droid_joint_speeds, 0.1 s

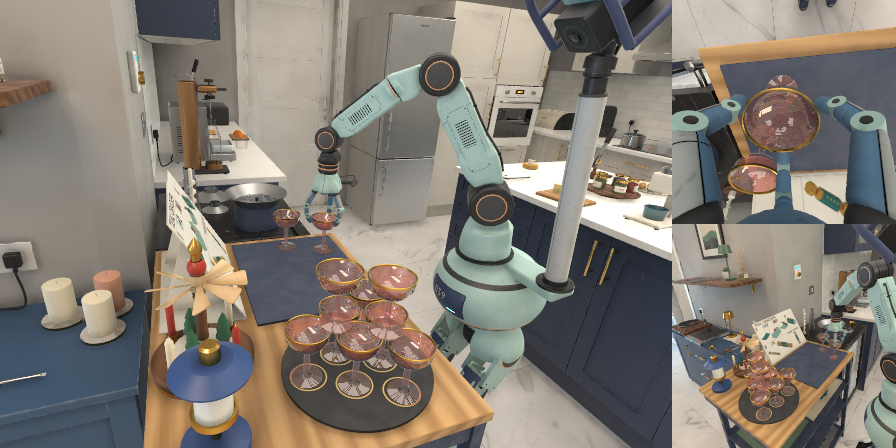R joints 36 18 106 6 49 -94, 370 -270 123, 1 0 -100, 58 82 0, 79, tips 0 -52 146, 39 21 146, -40 22 146. Torso joints 280. Base. Camera 792 816 585, -36 -85 -38, -93 37 6

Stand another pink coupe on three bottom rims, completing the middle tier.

[0.00, -0.04, -0.02, 0.00, 0.05, 0.00, 0.55, 0.000, 0.000, 0.000, 0.000, 0.000, 0.000, 0.000, 0.000, 0.000, 0.000, 0.000, 0.000, 0.00]
